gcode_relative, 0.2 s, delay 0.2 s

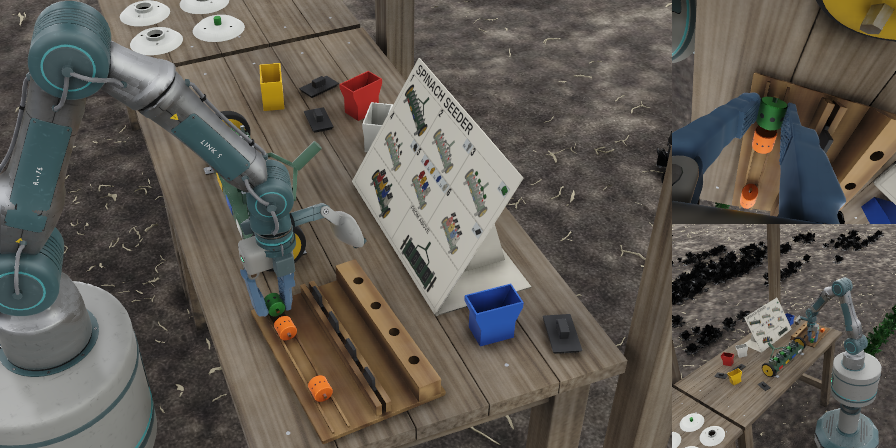R 376 -226 41, 0 0 -100, 95 -30 0, 30. Base. Camera -283 -1196 1196, 48 59 -64, 75 -66 -5

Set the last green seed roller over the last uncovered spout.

G91 G1 X16.2 Y23.0 Z30.8 A0.6 B2.5 C-0.5 S25.7
